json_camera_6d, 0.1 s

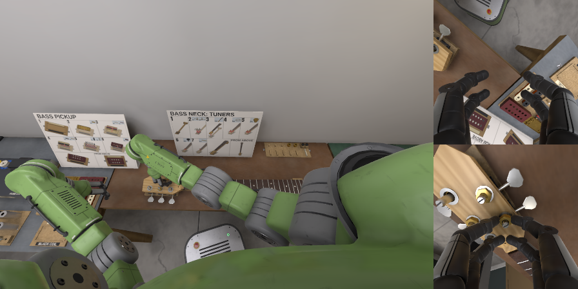R -231 167 755, 18 63 76, 54 -71 46, 15, tips 18 -16 146, 18 15 146, -18 8 143, -18 -9 144. L -492 224 634, 0 54 84, -78 53 -34, 55, tips 19 36 147, 18 -36 147, -18 -36 147, -18 35 147. Base. Head -16 57. Camera 789, 0 -54 -84
{"right": {"position": [-0.231, 0.167, 0.755], "rotation": [-0.823, -0.330, 0.463, 0.541, -0.706, 0.457], "gripper": 0.015, "thumb": [0.018, -0.016, 0.146], "index": [0.018, 0.015, 0.146], "middle": [-0.018, 0.008, 0.143], "ring": [-0.018, -0.009, 0.144]}, "left": {"position": [-0.492, 0.224, 0.634], "rotation": [0.629, 0.651, -0.424, -0.777, 0.530, -0.340], "gripper": 0.055, "thumb": [0.019, 0.036, 0.147], "index": [0.018, -0.036, 0.147], "middle": [-0.018, -0.036, 0.147], "ring": [-0.018, 0.035, 0.147]}, "base": [0.000, 0.000, 0.000], "head": [-0.279, 0.995]}

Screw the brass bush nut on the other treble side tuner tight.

{"right": {"position": [-0.237, 0.172, 0.752], "rotation": [-0.454, -0.612, 0.648, 0.886, -0.390, 0.252], "gripper": 0.000, "thumb": [0.018, -0.008, 0.143], "index": [0.018, 0.002, 0.142], "middle": [-0.018, 0.003, 0.142], "ring": [-0.018, -0.005, 0.142]}, "left": {"position": [-0.492, 0.224, 0.634], "rotation": [0.629, 0.651, -0.424, -0.777, 0.529, -0.341], "gripper": 0.055, "thumb": [0.019, 0.036, 0.147], "index": [0.018, -0.035, 0.146], "middle": [-0.018, -0.036, 0.147], "ring": [-0.018, 0.035, 0.147]}, "base": [0.000, 0.000, 0.000], "head": [-0.279, 0.995]}
